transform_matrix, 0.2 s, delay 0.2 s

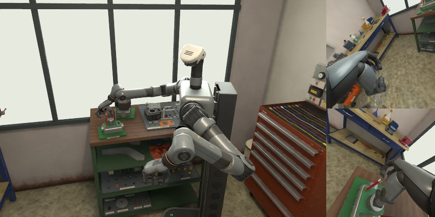R 653 -286 142, -2 6 -100, 99 15 -2, 28, tips 17 16 108, 27 77 109, 6 44 74, -13 40 66. L 220 510 284, 0 0 -100, -98 19 0, 10, tips 18 -28 107, 26 -65 109, 6 -44 75, -13 -40 67. Camera 156 1247 957, 5 -90 -43, -100 -6 2
right matrix: -0.144 0.989 -0.025 0.653 0.988 0.145 0.056 -0.286 0.059 -0.016 -0.998 0.142; gripper: 0.028; thumb: 0.017 0.016 0.108; index: 0.027 0.077 0.109; middle: 0.006 0.044 0.074; ring: -0.013 0.040 0.066
left matrix: -0.194 -0.981 -0.001 0.220 -0.981 0.194 -0.002 0.510 0.002 0.000 -1.000 0.284; gripper: 0.010; thumb: 0.018 -0.028 0.107; index: 0.026 -0.065 0.109; middle: 0.006 -0.044 0.075; ring: -0.013 -0.040 0.067

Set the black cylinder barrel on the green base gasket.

right matrix: -0.144 0.989 -0.024 0.653 0.988 0.145 0.056 -0.286 0.059 -0.015 -0.998 0.179; gripper: 0.018; thumb: 0.017 0.022 0.108; index: 0.025 0.068 0.109; ring: -0.013 0.040 0.067
left matrix: -0.193 -0.981 -0.001 0.221 -0.981 0.193 -0.002 0.510 0.002 0.000 -1.000 0.284; thumb: 0.018 -0.028 0.108; index: 0.025 -0.065 0.109; middle: 0.006 -0.044 0.074
